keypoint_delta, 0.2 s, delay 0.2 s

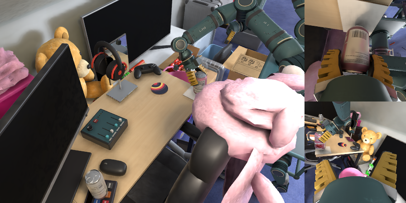R 373 644 1125, -92 9 -38, -38 -42 82, 87. L 231 731 836, 54 72 -43, 62 0 78, 62. Camera 1586, 0 73 68, 100 0 0

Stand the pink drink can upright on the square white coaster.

R500505500 L499503501495500492506500506
